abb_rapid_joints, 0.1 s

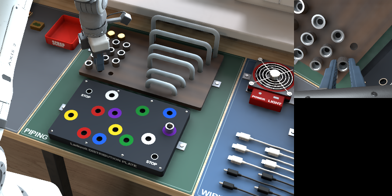R joints 1 49 96 0 34 53, 628 -6 29, 0 0 -100, -81 -59 0, 21. Torso joints 495. Camera -251 -409 939, 64 19 -74, 27 -96 -1
MoveAbsJ [0.6,49.0,96.5,-0.1,34.5,53.4], vmax, fine, tool0;
g_MoveTo 20.6;
Set_torso [495.4];

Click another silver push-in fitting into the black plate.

MoveAbsJ [1.7,46.7,98.8,-0.1,34.6,52.3], vmax, fine, tool0;
g_MoveTo 0.0;
